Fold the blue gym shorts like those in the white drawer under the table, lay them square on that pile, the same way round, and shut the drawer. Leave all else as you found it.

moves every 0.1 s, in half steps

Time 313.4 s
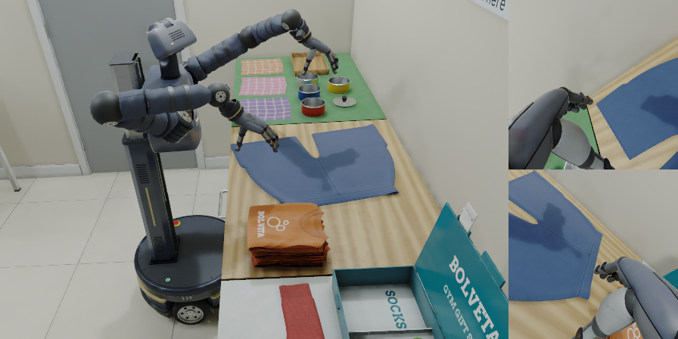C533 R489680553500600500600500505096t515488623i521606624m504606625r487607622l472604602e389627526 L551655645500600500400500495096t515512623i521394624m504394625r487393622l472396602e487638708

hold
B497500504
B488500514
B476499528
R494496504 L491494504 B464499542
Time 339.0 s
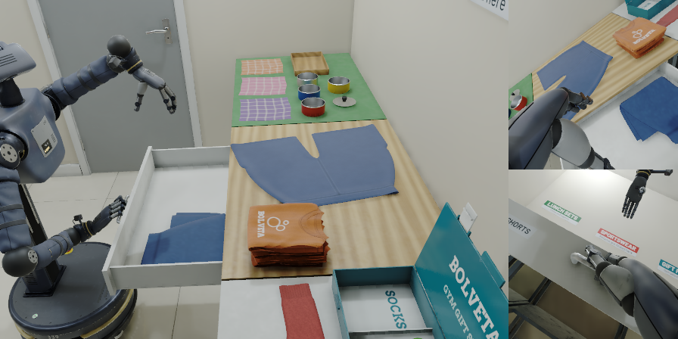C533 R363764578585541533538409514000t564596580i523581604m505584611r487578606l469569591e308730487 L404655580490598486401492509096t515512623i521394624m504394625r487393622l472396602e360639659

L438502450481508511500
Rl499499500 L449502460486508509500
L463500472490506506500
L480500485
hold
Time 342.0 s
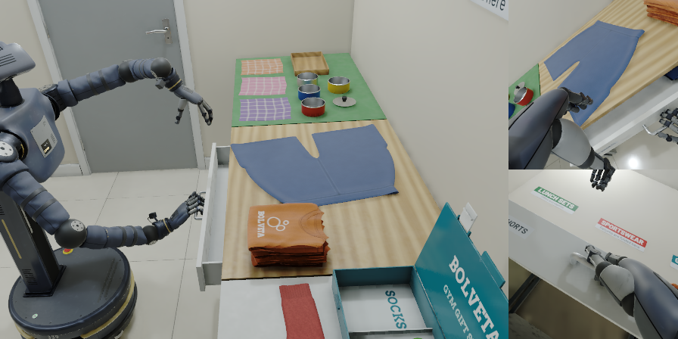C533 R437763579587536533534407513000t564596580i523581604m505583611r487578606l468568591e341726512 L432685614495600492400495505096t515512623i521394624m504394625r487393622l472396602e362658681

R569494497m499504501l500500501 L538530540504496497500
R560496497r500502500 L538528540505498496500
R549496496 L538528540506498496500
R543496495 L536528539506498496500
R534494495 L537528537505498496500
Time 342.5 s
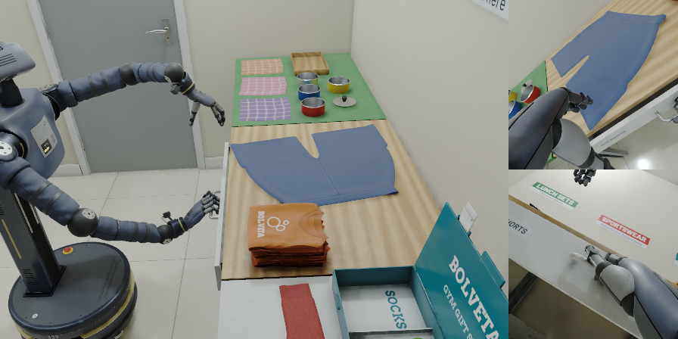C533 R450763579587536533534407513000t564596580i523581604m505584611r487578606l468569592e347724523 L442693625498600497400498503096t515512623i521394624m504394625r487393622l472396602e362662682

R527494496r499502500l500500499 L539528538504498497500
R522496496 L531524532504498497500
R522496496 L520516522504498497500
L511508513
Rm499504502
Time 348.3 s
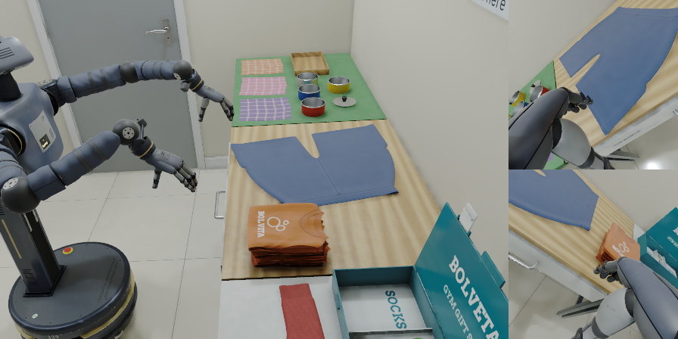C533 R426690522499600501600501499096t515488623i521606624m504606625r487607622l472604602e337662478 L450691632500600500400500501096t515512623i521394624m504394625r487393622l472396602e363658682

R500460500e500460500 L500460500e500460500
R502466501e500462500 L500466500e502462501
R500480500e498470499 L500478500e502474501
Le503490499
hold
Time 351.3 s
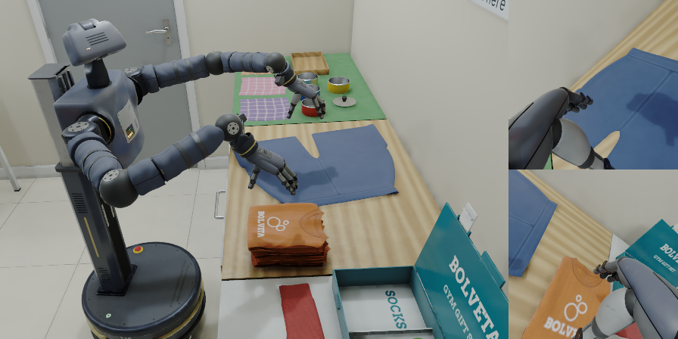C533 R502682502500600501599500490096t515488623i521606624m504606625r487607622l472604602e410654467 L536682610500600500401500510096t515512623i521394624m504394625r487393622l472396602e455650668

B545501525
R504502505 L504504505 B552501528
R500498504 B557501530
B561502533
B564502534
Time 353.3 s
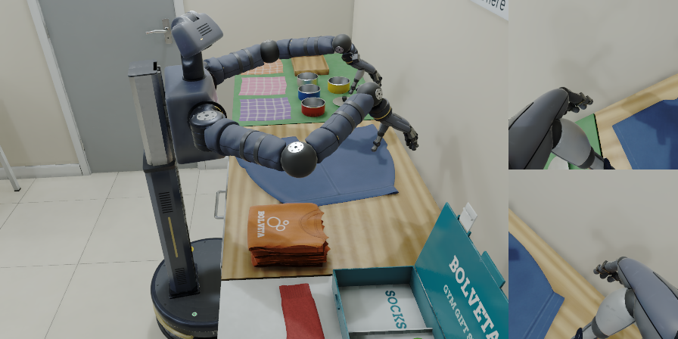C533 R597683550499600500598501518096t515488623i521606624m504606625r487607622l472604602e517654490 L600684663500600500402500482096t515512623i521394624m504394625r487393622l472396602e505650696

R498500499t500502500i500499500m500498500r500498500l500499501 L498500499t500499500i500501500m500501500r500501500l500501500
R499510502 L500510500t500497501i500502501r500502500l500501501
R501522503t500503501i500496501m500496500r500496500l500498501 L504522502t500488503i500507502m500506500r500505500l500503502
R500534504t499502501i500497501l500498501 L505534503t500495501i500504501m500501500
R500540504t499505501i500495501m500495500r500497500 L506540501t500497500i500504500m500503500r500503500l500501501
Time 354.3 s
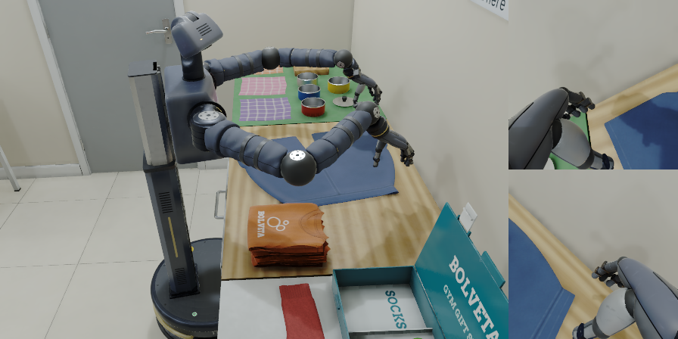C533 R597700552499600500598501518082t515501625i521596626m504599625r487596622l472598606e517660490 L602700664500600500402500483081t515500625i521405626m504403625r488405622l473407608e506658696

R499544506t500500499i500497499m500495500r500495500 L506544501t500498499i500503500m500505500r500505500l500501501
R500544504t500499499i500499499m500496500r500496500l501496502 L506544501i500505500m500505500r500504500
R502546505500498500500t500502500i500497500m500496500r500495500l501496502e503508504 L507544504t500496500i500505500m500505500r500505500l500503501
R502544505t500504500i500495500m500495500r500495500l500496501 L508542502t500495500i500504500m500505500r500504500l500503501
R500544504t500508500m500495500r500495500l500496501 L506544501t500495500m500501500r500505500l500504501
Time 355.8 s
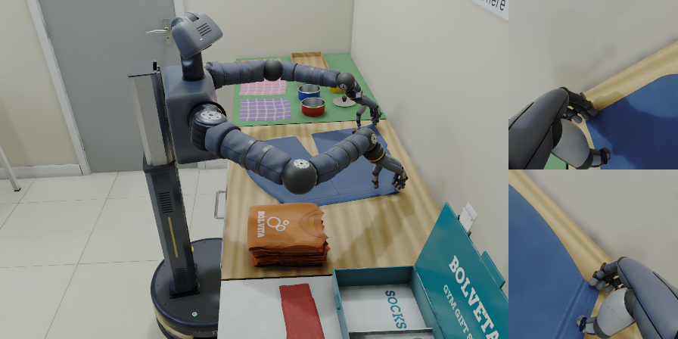C533 R598723554499600500598502519051t515515625i521580625m504581625r488583622l472585609e518669492 L606722665499600499402499482055t515488624i521418625m504418625r488418622l473415609e508668691

R498514499503500490500m500501500 L498516499503498495500
R498518499502500492500 L498520499
R500520500 L500516500501500498500
R502514501 L500506500
R502510501
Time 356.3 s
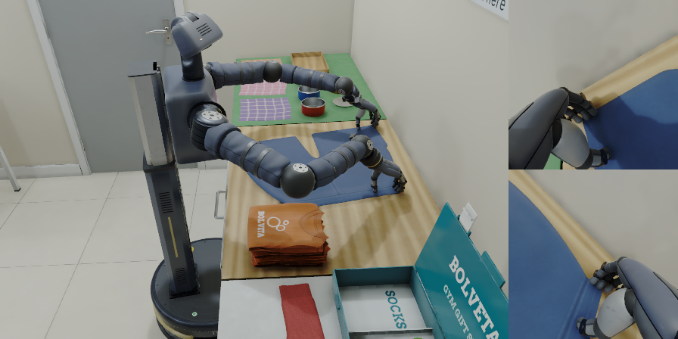C533 R598727554504600501598496519056t515511624i521582625m504582625r488583622l472585609e516671491 L606726664502600501402502481055t515488624i521418625m504418625r488418622l473415609e507670692

R500508500 L499500502
R498510499 L500504500
L502506501
L503506499
L502506501
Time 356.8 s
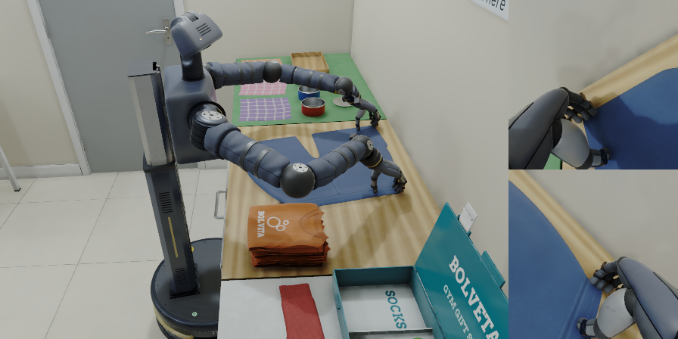C533 R598727555503600501598497519056t514512624i521582625m504582625r488583622l472585609e517671491 L606727665502600501402502481055t515488624i521418625m504418625r488418622l473415609e507670691

R501508498 L500504500
Rt502500500 L500504500
hold
L503504499
Rt502501501 L503506499
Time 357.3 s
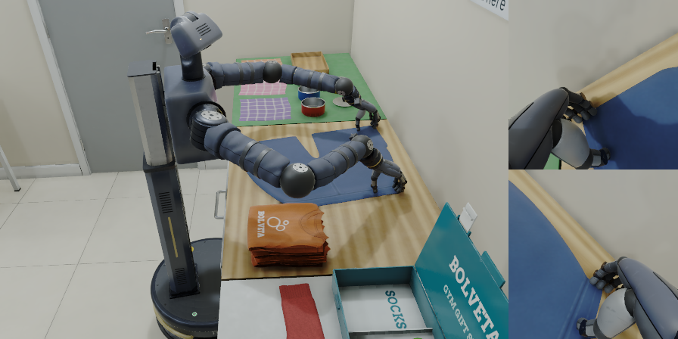C533 R598727554503600501598497519056t515511624i521582625m504582625r488583622l472585609e517671491 L606727665502600501402502481055t515488624i521418625m504418625r488418622l473415609e507671691

hold
hold
Rt501505500i500498500m500499500r500494500l500494500 Lt501495500i500502500m500501500r500506500l500506500
Rt501515498i500493500m500496499 Lt501487499i500507500m500504500
Rt502524496i500488499m500494499 Lt502478497i500511499m500506499
Rt502525495i500487499m500492499r500497500l500497500 L502506501t501480497i500511499m500507499r500504500l500503500
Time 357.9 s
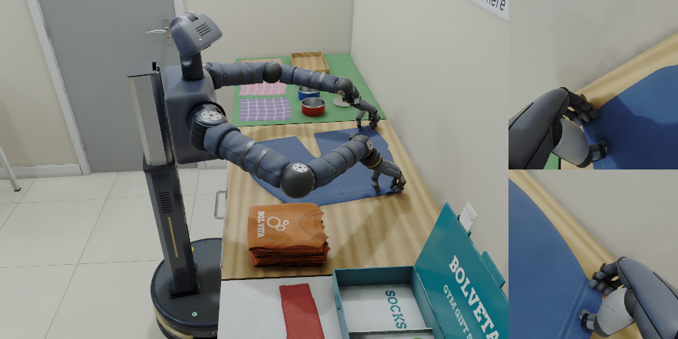C533 R598727555503600501598497519033t516527623i521573625m504577624r488577622l472579609e517671491 L606728664502600501402502481035t516474623i521427625m504423625r488423622l473421609e507671691

Rt501516497i500490499m500492500r500495500l501495500 Li500508498m500507499r500506500l500506500
Rt500504500m500494500r500492500l501493500 Lt500497500i500505500m500505500r500508500l500508500
R499506497t499497502i500497500m500496500r500492500l500492500 L499504502t499502501i500502500m500504500r500507500l500507500
Rt499495502r500493500l500493500 Lt499504502m500502501r500505500l500505500
Rt499494502i500500501m500498501 Lt499504501r500504500l500504500
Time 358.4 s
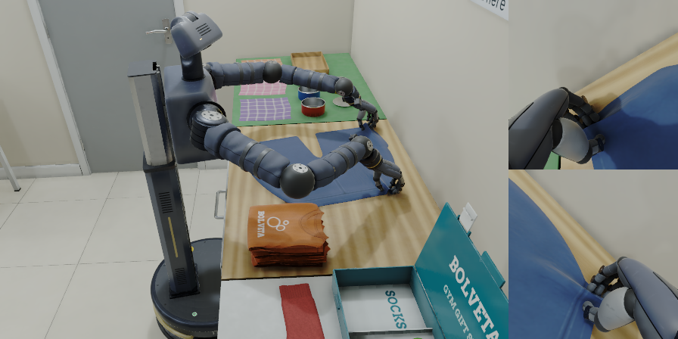C533 R598728555504600501598496519019t516535622i521567624m504570624r488566622l472568609e517671491 L606728665502600501402502481023t516469623i521432625m504430625r488433622l473431609e507671691

R501508498t499494502r500497500l500497500 L500506500500500500500t499504501m500501500
Rt499494502r500498500 Li500500501r500502500l500502500
R499510497m500498500r500498500l500498500 Lt499504501m500501500
Rt499494501i500501500m500499500r500499500l500499500 Lt499505501r500499500l500499500
Rt499491501i500504500m500502500r500505500l500505501 Lt499507501i500497500m500498500r500495500l500495500
Rt499487501i500507500m500506500r500510500l500510501 Lt499510501i500494500m500495500r500491500l500491500
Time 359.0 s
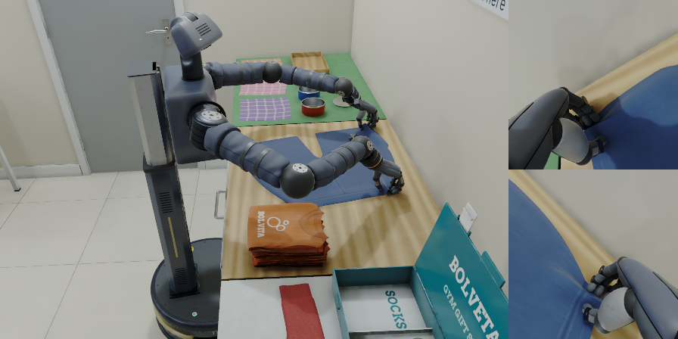C533 R598727555504600501598496519024t516531623i521569625m504570625r488566622l472569610e517671491 L606728665502600501402502481027t515472623i521431625m504429625r488432622l473430609e507671692

Rt499487501i500507500m500506500r500510500l500511500 Lt499510501i500493500r500491500l500491500
Rt500487502i500506501m500505501r500507500 L502506501t500510501
Rt500488502i500504501m499503501 Lt500509501i500497500
Rt500488502i500502500m499502500 L500506500t500508501i500498500
R498512499t500489502i500499500 Li500499500
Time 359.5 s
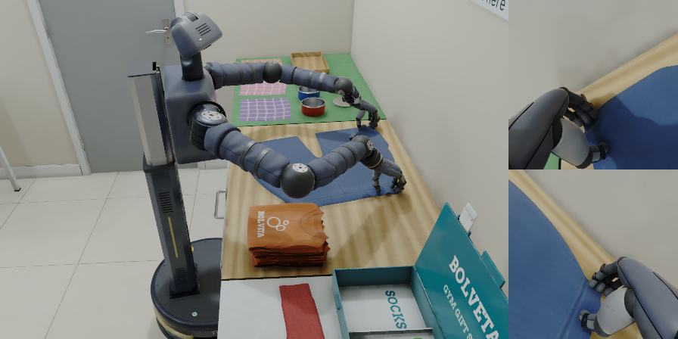C533 R598727555504600501598496519040t515521624i521576626m504576626r488575622l472578609e517671491 L606727665502600501402502481042t515481624i521424625m504425625r488425622l472423609e507671691

Rt500500501i500497499m500499499r500494500l500494500 Lt500498500i500502500r500505500l500505500
Rt500508499i500495499m501496499 Lt501488498i500506499m500502499
R499512497t501515497i500492499m501495499 Lt502479495i500510498m500505499
Rt502517496i500492499m500495499 Lt502477494i500511498m500506499
Rt502520494i500490498m500494499r500498500l500498500 Lt502479493i500512498m500507499r500502500l500502500
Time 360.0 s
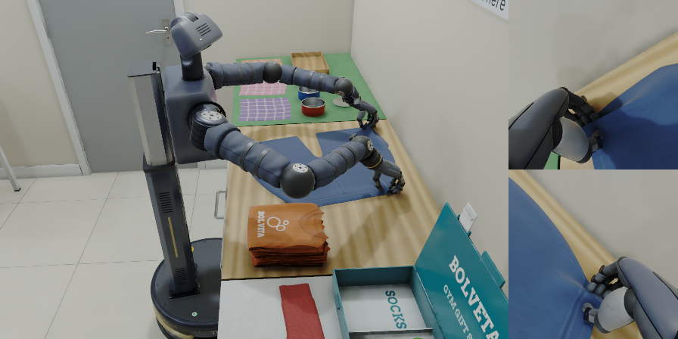C533 R598728555504600501598496519019t516535621i521567624m504571624r488569622l472572609e517671491 L606728665502600501402502481012t517460619i521435623m504431624r488430622l472428609e507671691

Rt501512497m500495500r500497500l500497500 Lt500489497i500508499m500505499r500504500l500504500
Rt500502500i500497500r500496500l501496500 L500504500t499500501i500503500m500503500r500505500l500505500
R499506497t499495503r500496500l501496500 Lt499506504i500500501m500502501r500505500l500505500
R499508497t499493503i500501501r500497500l500496500 L502506501t499508504i500499501r500504500l500504500
Rt499494503m500499501r500497500l500497500 Lt499507503i500498501r500504500l500504500
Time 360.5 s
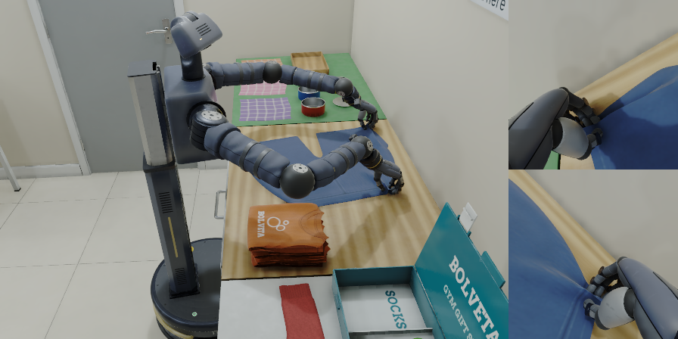C533 R598728555504600501598496519012t516539622i521563624m504567624r488564622l472566609e517671491 L606728665503600501402503481008t517460621i521439624m504435624r488437622l472435609e507671691

R499510497t499494502l500498500 Lt499506502r500503500l500503500
Rt499494502i500501501r500498500l500498500 L500508500t499506502m500500501
R499512497t499494501l500499500 Lt499506502i500497501
Rt499492502i500502501m500500501r500503500l500502500 Lt499509502i500496501m500498501r500497500l500497500
Rt499490502i500504501m500501501r500506500l500506500 Lt499512502i500495501m500497500r500494500l500493500
Rt500490502m500501500r500506500l500506500 L500508500t499512502i500495501m500496500r500493500l500493500
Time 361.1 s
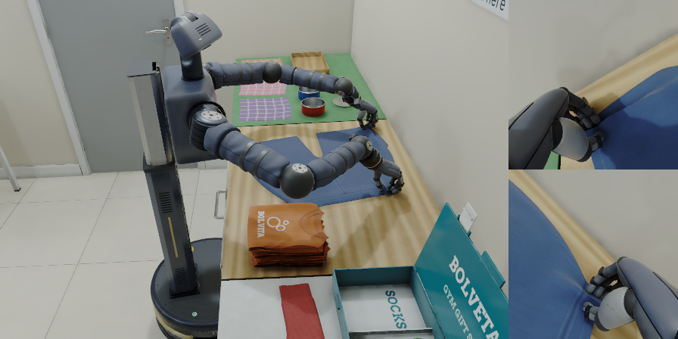C533 R598727555505600501598495519018t515534623i521566625m504567625r488566622l472568609e516671491 L606728665503600501402503481016t516466622i521436625m504434625r488435622l472432610e507671691

Rt500489502i500504500m500502500 Lt499512502i500495501m499496501
Rt500489502 Lt499511502i500495501
Rt500489502i500503500 Lt499511502m500499501
Rt499489502 L500508500t499510502
Rt500498501i501500500m500499500r500495500l500495500 Lt500500501i500502500m500501500r500506500l500506500
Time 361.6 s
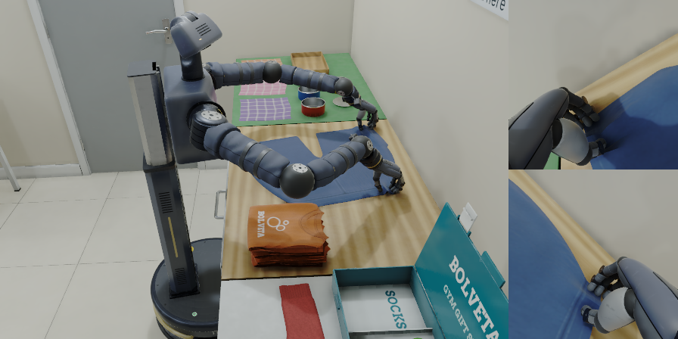C533 R598727555504600501598496519025t515529624i521569625m504569625r488568622l472570609e517671491 L606727664502600501402502481028t515475624i521431626m504431626r488432622l472430610e507671691

R499512497t500508498i500495499m500497499 Lt501488498i500507499m500503499
Rt501516495i500491498m500495498 L502508501t502479494i500511497m500505498
R501512498t502518494i499491497m500495498 L502506501t502479494i500511497m500506498r500503500l500502500
Rt503521491i499488496m500494498r500499500 L502506501t502483494i500510497m500506499l500502500
Rt502516493i499490497m500495499r500499500l500499500 Lt501490496r500502500l500502500
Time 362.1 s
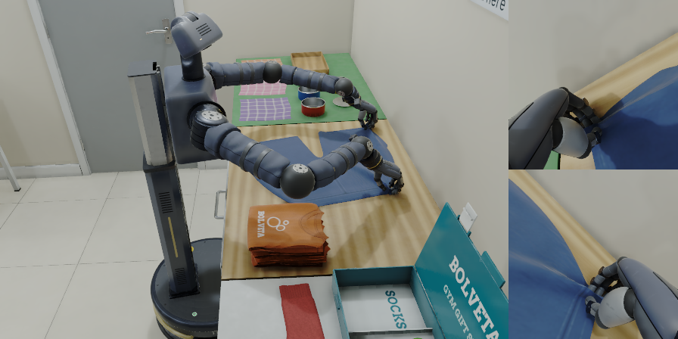C533 R598728555504600501598496519004t516544619i521562623m504564623r488563622l472565609e516671491 L606728665502600501402502481003t517457620i521440624m504438624r488439622l472437610e507671691

Rt502513495 Lt500493498r500503500l500503500
R501510498t502512496i500491498r500498500l500498500 Lt500497499i499505499
Rt501509496i500492498r500498500l500498500 Lt499501501i499503500m500501500r500502500l500502500
Rt501505498i500493499m500496500r500497500l500497500 L502508501t499503501i500502500r500502500l501502500
Rt501508497i500492498 Lt500499500i500503499m500502500
Rt501509497i500492498m500495499
R499512497t502518492i500487496m500493498 Lt500490496i500506498m500503499
Rt502520490i499486495r500499500 Lt502481492i499512496m500506498r500501500
Rt502521490i499485495m500492497r500498500l500499500 Lt502478490i499514495m500507498
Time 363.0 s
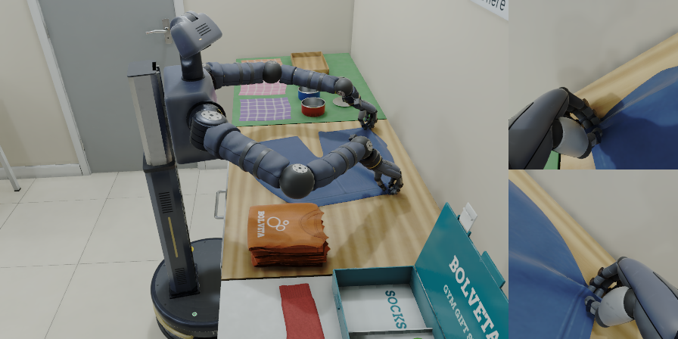C533 R598728555505600501598495519003t516544621i521561624m504562624r488560622l472561609e516672491 L606728664503600501402503481001t516457621i520441624m504441624r488443622l473441610e507671691

Lt502478489l500501500
L502510501t503478488i500515494m501507497r500502500l500502500
Rt503521489i500484494m501491497r500498499l501499500 Lt503477488i500516494m501508497
hold
R501512498i499483494l500499500 Ll500501500
Li499517494r500501500
Rt502522489l500499500 L499510502
Rr500499500 Lt502476488m500508497r500502500l500501500
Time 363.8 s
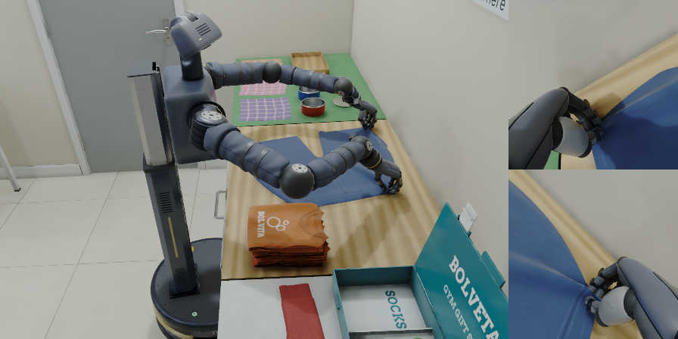C533 R598728555505600501598495519002t516544621i520562625m504561625r487558621l472559609e516672491 L606728665503600501402503481000t517457621i522442625m504442624r488445622l473443610e507671692

hold
Lm500508497
Lt502475488i498517493l500501500
hold
Lt502475487m501509496r500501499
Rr500499500 Li497518493l500501500
R499510497m500491497 L500508500r500501500
R497506496 L496500500
R496498495 L489486499500500500500
R493490496498500499500i500482494l500499500 L485472499t503475487
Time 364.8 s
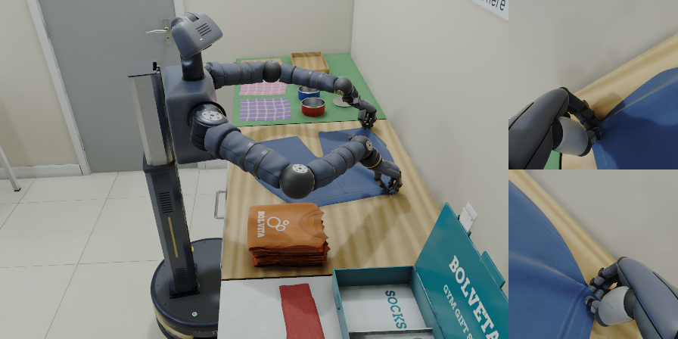C533 R597727554504600501598496519002t516544621i520562625m504561625r487557622l472559609e516671490 L605726664503600501402503481000t516457622i520441625m504443624r488447622l473446610e506670693

R488480496t503523488m501491496r500499500 L479460498501498498500i500519492
R486474497499500497500 L473454495499498497500r500501500
R486474497502500496500i499482493m501491496r500499500 L471454496500500496500
R486478497502500496500 L468458497500500496500
R485480499500498496500 L467458494500498496500
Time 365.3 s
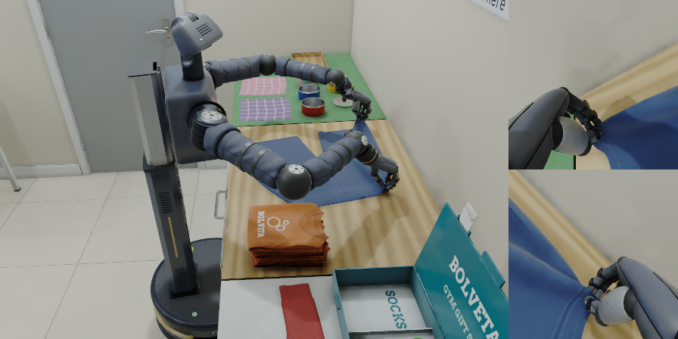C533 R594721554507600501598493519002t517544621i522561625m505560625r487556622l472558609e514669487 L598715663506600501402506481000t517456622i521441626m504443624r488448622l473446610e502665702

R483480498501498494500 L465458493501498494500
R482480495501500494500 L463460492503500495500
R481482497501500494500 L463460492503500495500
R481482497 L462460492501500494500
R479484496502498496500 L459462492501500494500
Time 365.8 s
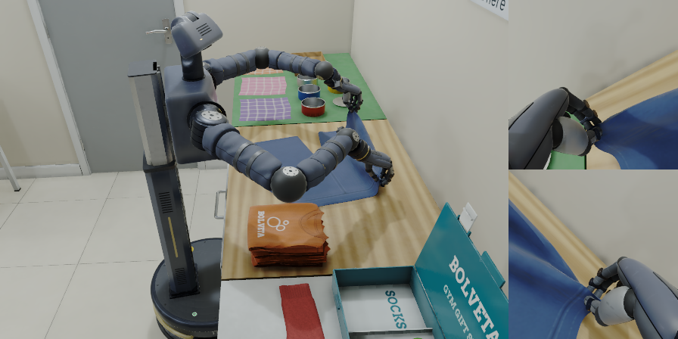C533 R589716553512599502597488520002t517544621i522561625m505560625r487556622l472558609e510668483 L588704661512599503403513480000t517456622i521441626m504443624r488448622l473446610e496660709

R479482496501500494500 L459464492501500494500
R479484496501500494500 L460466491501498494500
R479486496501498494500 L458468490501498494500
R479486496503498495500 L457468491501500494500
R478486495503500495500 L457470491503500495500
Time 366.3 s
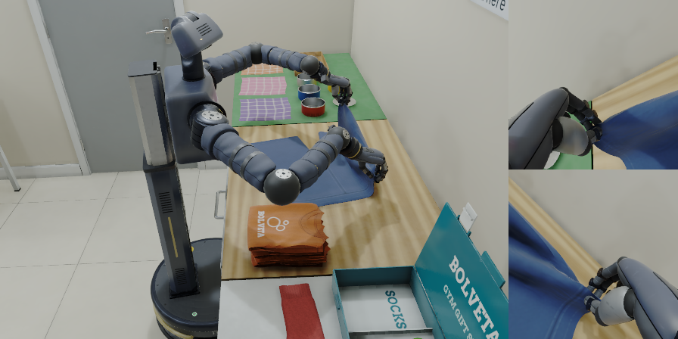C533 R584712552518598503596482521002t517544621i522561625m505560625r487556622l472558609e505667479 L577694659519598504404519479000t517456622i521441626m504443624r488448622l473446610e491657714

R477486497501500494500 L457472491503500495500
R476488494502500492500 L455472491501500494500
R476488494502500492500 L454474492502500492500
R476488494502500492500 L454474490502498492500
R475488496502498492500 L454474490502498492500
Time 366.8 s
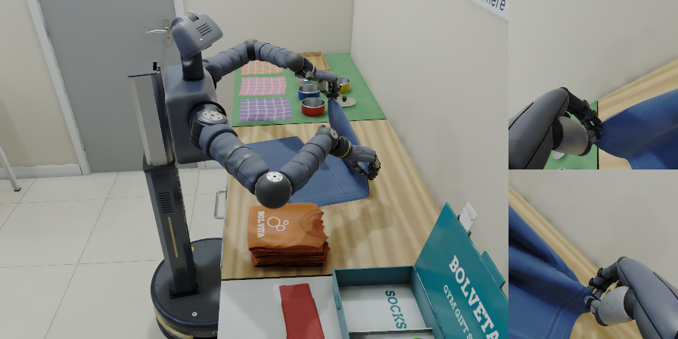C533 R578708551525597505594474520002t517544621i522562625m505560625r487556622l472558609e499666475 L564687657526596506406527479000t517456622i521441626m504443624r488448622l473446610e486654718

R474490493502498492500 L454476490502500492500
R474490493503500490500 L451478491502500492500
R473488495503500490500r500499500 L449480490502500492500
R473490495502500492500l500499500 L449480490502500492500
R474492493502500492500 L452480489502500492500
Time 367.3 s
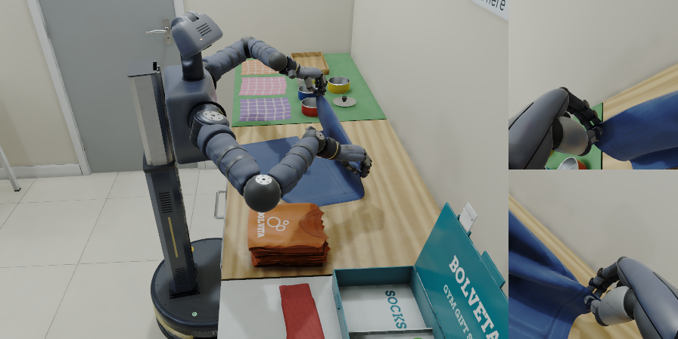C533 R571705550533594507592466520002t517544621i522562625m505560625r487555622l472557609e492665470 L551680654534594508409535479000t517456622i521441626m504443624r488448622l473446610e483652721

R476492494502498492500i498481493 L456484489502498492500
R478494495501498494500m500490496 L462488492
R484496496500500496500 L471492494502500496500
R490498497 L482494495
Rt502524488 L494498499
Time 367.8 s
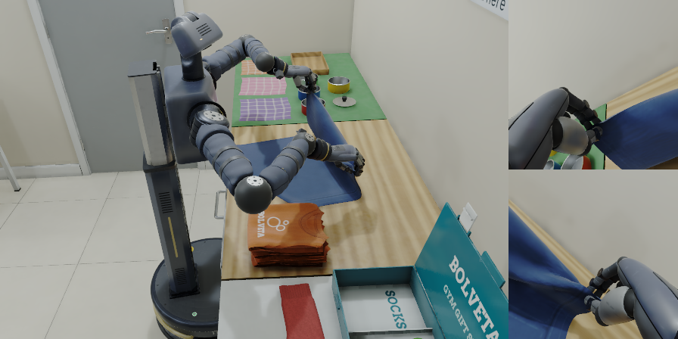C533 R566704549538592508590461521002t517544621i521562626m504560625r487555622l472557609e487664468 L542677652539592509411540479000t517456622i521441626m504443624r488448622l473446610e482650721

hold
L500500500
Ri499480492r500499500l500499500
hold
hold
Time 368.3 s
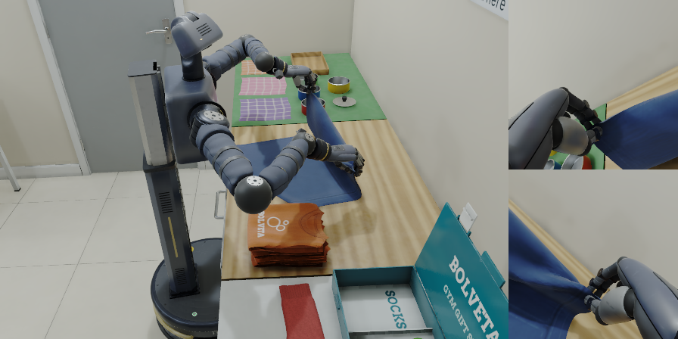C533 R566704549538592508590461521002t517545622i521562626m504560626r487554622l472556609e487664468 L542677652539592509411540479000t517456622i521441626m504443624r488448622l473446610e482650721

Rm500489495
hold
hold
Rt502524487
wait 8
R503500499 L502500501 B499500500
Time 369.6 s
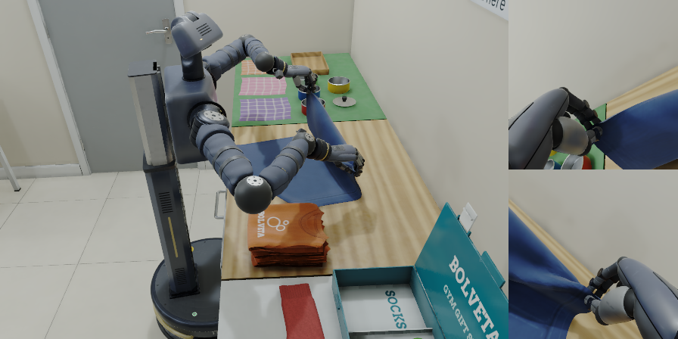C533 R566704549538592508590461521001t517545622i521562626m504560626r487554622l472556609e487664468 L542677652539592509411540479000t517456622i521441626m504443624r488448622l473446610e482650721

R504500500 L504500502
R504498502 L504500502 B497500500
R506498501 L506498501 B496500500
R508500502 L508498502 B496500500
R510500503501500498500 L510498503 B495500500
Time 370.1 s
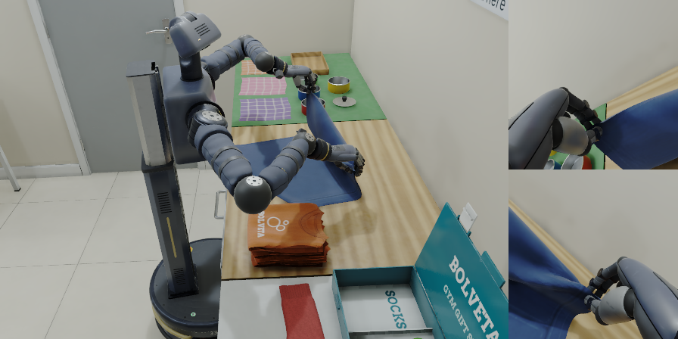C533 R566704549538592508590461521001t517545622i521562626m504560626r487554622l472556609e487664468 L542677652539592509411540479000t517456622i521441626m504443625r488448622l473446610e481650721

R513500502 L513500502 B494500500
R513498500 L513500502 B493500499
R515498501 L514498503 B492500499
R516500504 L516498504 B491500500
R518500505e516496508 L518500505 B491500500
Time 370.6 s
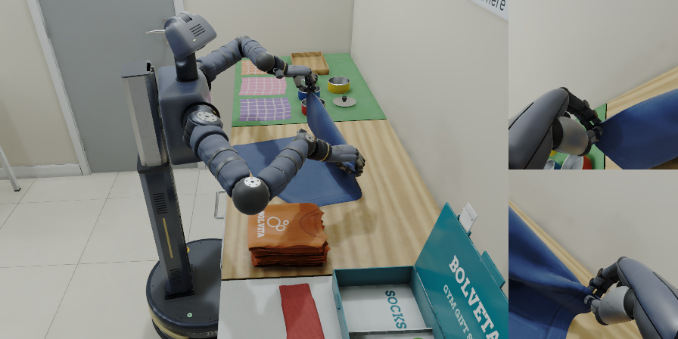C533 R566704549539592508589460521001t517545622i521562626m504560626r487554622l472556609e485665469 L542677652539592509411540479000t517456622i521441626m504443625r488448622l473446610e477651720

R521498504 L521500504 B490500500
R523498503 L522500505 B489500500
R522500505 L522498505 B489500500
R522500505 L522498505 B488500500
R525500504 L524500506 B487500500
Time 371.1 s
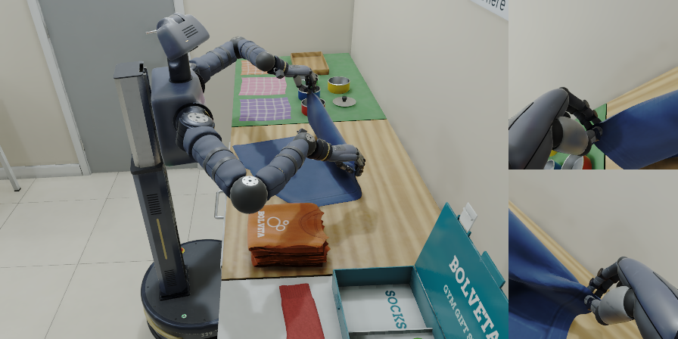C533 R567704549539592509589460521001t517545622i521562626m504560626r487554622l472556609e484665470 L543677652539592509411540479000t517456622i521441626m504443625r488448622l473446610e472651718

R527498505 L526500507 B487500500
R527498505 L527498505 B487500500
R529500506 L529500506 B486500500
R531500505 L530500507 B485500500
R530498507 L530498507 B484500500
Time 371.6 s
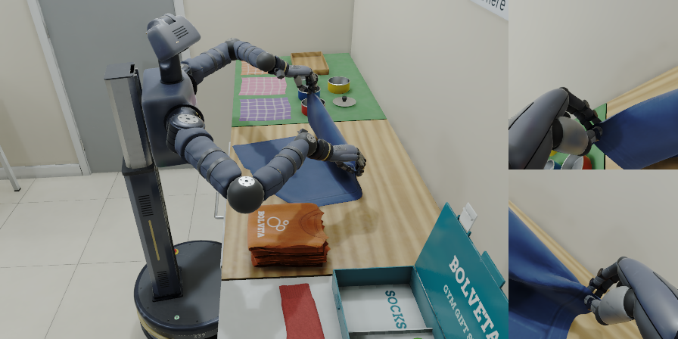C533 R567704549539592509589460521001t517545622i521562626m504560626r487554622l472556609e482667472 L543677653538592509411539479000t517456622i521441626m504443625r488448622l473446610e466652716

R530498507 L530498507 B484500500
R530498507 L530498507 B484500500
R533500506 L533498506 B484500500
R533500506 L533500506 B483500500
R533498506 L532500507 B483500500
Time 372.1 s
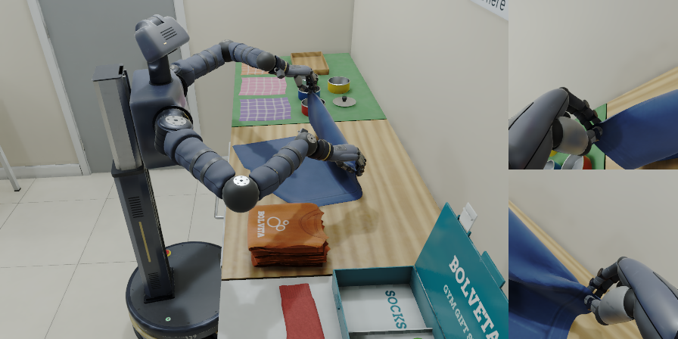C533 R568704549539592509589460521001t517545622i521562626m504560625r487554622l472556609e478668475 L544677653538592509411539479000t517456622i521441626m504443625r488448622l473446610e460652712

R533498506 L532498507 B483500500
R533500506 L535498507 B483500500
R535500507 L535500507 B483500500
R535500507 L534500508 B483500500
R535500507e521492520 L532498507 B483500500
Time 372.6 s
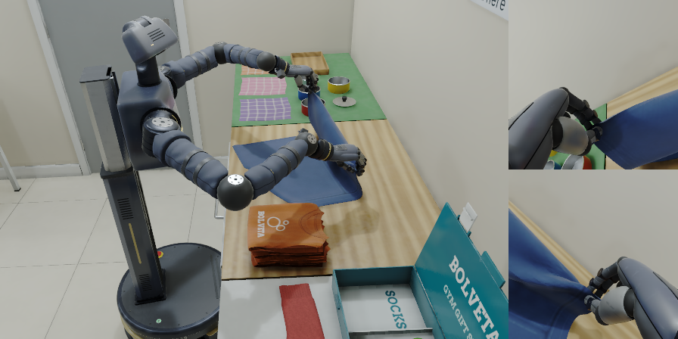C533 R568704549539592509589460521001t517545622i521562626m504560625r487554622l472556609e475669478 L544677653538592509411540479000t517456622i521441626m504443625r488448622l473446610e454653708

R533498506e519494519 L533498506 B483500500
R533496506 L535500507 B483500501
R533502506 L533500506 B483500501
R534500508 L531498509 B483500500
R533498506 L532498507 B484500500
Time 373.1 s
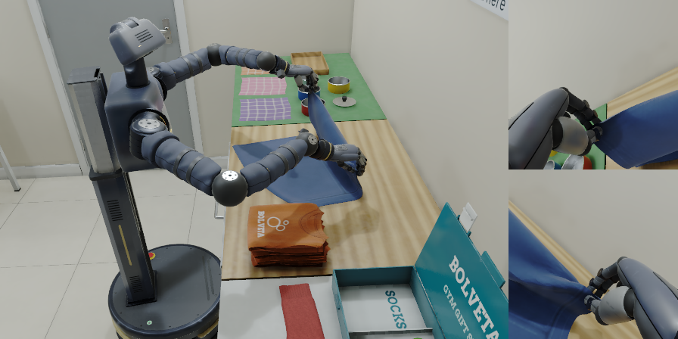C533 R568704550539592509589460521001t517545622i521562626m504560625r487554622l472556609e471668482 L544677653538592509411539479000t517456622i521441626m504443625r488448622l473446610e448653703

R531498505 L531500505 B484500500
R531498505 L530500507 B484500500
R530500507 L530500507 B485500500
R529498506 L529498506 B485500501
R529500506 L530500507 B485500501
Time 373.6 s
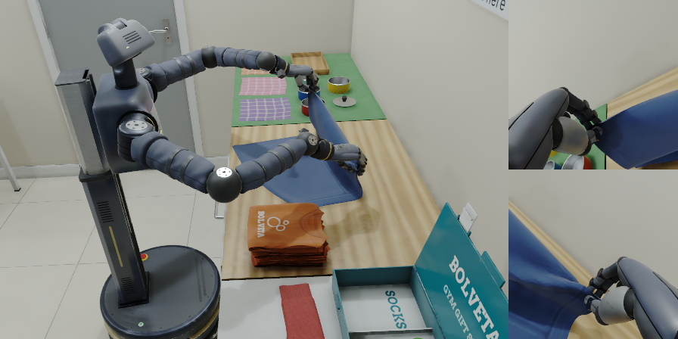C533 R568704550539592509589460521001t517545622i521562626m504560625r487554622l472556609e467668487 L544677653538592509411540479000t517456622i521441626m504443625r488448622l473446610e443653697

R529500506 L529498506 B486500500
R527500505 L524498506 B487500500
R525500504 L524498506 B488500500
R523500503 L524500506 B488500500
R522498505e512490520 L524498506 B488500500
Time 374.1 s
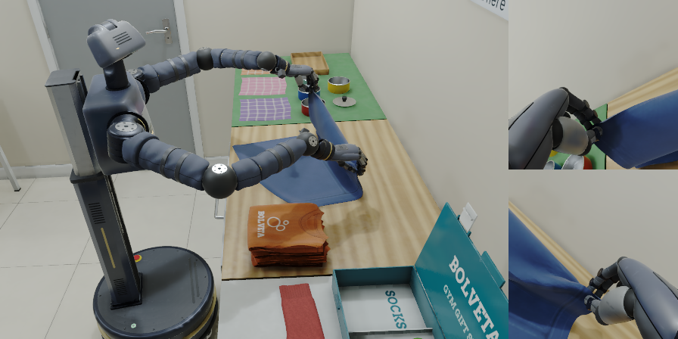C533 R569704550539592509589460521001t517545622i521562626m504560625r487554622l472556609e464668492 L544677653538592509411540479000t517456622i521441626m504443625r488448622l473446610e439653692

R521498504 L521498504 B489500501
R521496504 L518498505 B490500501
R519502503 L518500505 B491500500
R518500505 L519500503 B491500500
R515500501 L516498504 B492500500
